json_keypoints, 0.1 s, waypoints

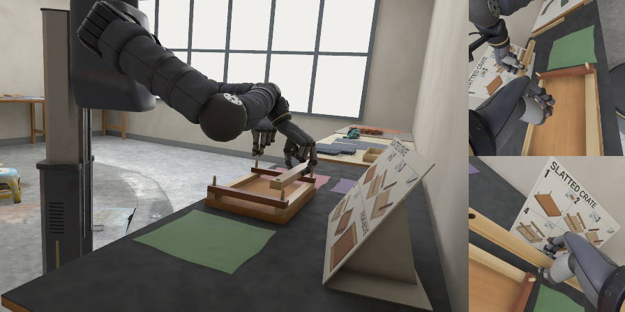R 555 -120 957, 0 0 -100, 87 -50 0, 23, tips 15 27 124, 24 65 125, 6 65 125, -10 42 56, -22 42 51. L 465 83 963, 0 0 -100, -7 100 0, 0, tips 15 -38 122, 25 -50 126, 5 -49 125, -10 -42 58, -22 -41 52. Base. Camera 304 -1036 1160, 8 98 -19, 100 -6 8
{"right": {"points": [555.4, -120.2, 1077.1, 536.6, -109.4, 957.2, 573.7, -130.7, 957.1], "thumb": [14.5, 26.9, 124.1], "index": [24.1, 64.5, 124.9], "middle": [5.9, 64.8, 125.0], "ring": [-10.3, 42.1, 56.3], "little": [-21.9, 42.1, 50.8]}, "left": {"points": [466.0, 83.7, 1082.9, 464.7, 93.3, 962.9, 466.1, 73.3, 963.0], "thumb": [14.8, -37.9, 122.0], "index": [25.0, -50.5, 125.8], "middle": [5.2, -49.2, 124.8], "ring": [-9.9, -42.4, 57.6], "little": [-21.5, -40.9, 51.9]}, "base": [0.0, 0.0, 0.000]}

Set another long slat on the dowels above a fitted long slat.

{"right": {"points": [572.4, -63.5, 1078.9, 559.9, -56.1, 959.0, 584.9, -70.5, 958.9], "thumb": [16.1, 46.8, 118.2], "index": [22.7, 55.7, 122.1], "middle": [5.5, 55.5, 121.5], "ring": [-9.6, 41.4, 56.8], "little": [-21.2, 41.2, 51.6]}, "left": {"points": [506.9, 125.9, 1082.8, 505.5, 135.8, 962.8, 509.2, 116.1, 962.8], "thumb": [14.8, -43.9, 120.0], "index": [23.0, -46.5, 123.8], "middle": [5.2, -46.2, 122.8], "ring": [-10.0, -41.9, 59.3], "little": [-21.1, -40.2, 53.5]}, "base": [0.1, 0.0, 0.000]}
